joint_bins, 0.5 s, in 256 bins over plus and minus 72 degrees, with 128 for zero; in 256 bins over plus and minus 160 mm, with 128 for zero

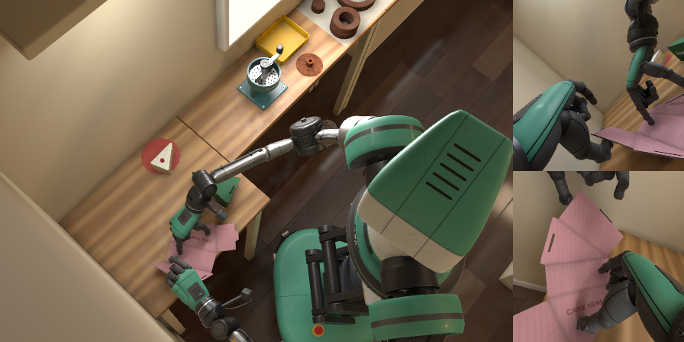R joints 28 27 -32 84 58 -58 -10, 517 -100 15, -15 25 -96, 83 56 2, 60, tips 18 -6 123, 15 94 127, 6 43 75, -10 40 67, -22 39 60. L joints 52 41 -75 91 -3 2 52, 555 4 112, 50 -45 -74, -36 67 -65, 42, tips 15 -8 118, 15 -86 118, 6 -43 74, -10 -40 66, -22 -39 59. Torso joints 327. Base. Camera 426 299 1635, -7 -35 -93, -100 8 4

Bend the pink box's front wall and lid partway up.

128 128 128 128 128 128 128 151 128 128 128 128 129 128 128 128 128 128 128 128 128 128 128 127 121 129 134 129 114 128 109 127 128 128 128 128 128 128 128 128 128 128 128 128 128 128 128 128 128 128
